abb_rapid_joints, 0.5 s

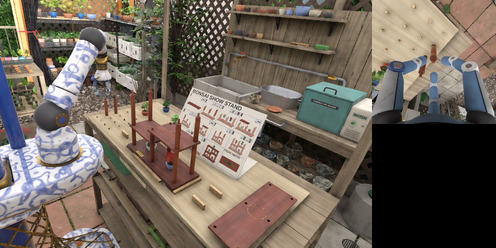R joints -22 40 42 83 -28 67 -29, 401 396 157, 1 0 -100, -13 99 0, 36, tips 0 -26 147, 22 13 146, -23 13 146. Torso joints 580. Base. Camera -54 -847 640, 60 66 -46, 77 -64 8
MoveAbsJ [-22.4,39.7,42.0,83.2,-27.8,67.4,-29.3], vmax, fine, tool0;
g_MoveTo 35.8;
Set_thumb [0.0,-26.1,146.8];
Set_index [22.1,12.7,146.4];
Set_middle [-22.7,12.8,146.4];
Set_torso [580.0];
Set_base [0.0,0.0,0.0];

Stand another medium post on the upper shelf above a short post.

MoveAbsJ [-22.8,42.1,40.3,86.0,-29.5,62.5,-28.1], vmax, fine, tool0;
g_MoveTo 15.4;
Set_thumb [0.0,-18.5,144.6];
Set_index [13.8,8.2,144.6];
Set_middle [-14.1,8.3,144.6];
Set_base [0.0,-0.1,0.0];
